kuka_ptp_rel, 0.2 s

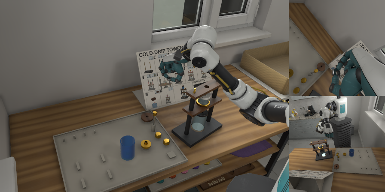R joints 25 46 122 36 -105 35, 469 -399 308, 0 0 -100, 95 -30 0, 8, tips 18 31 106, 18 62 108, 6 45 63, -10 42 56, -22 42 51. Torso joints 372. Base. Camera 195 366 825, 36 -72 -60, -88 -47 4

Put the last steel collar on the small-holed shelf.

PTP_REL {A1 1.17, A2 -2.22, A3 -0.96, A4 -1.83, A5 -1.20, A6 -1.75}
GRIP(0.0)
SET_base({forward -25.7, left -2.9, turn_left -4.76})
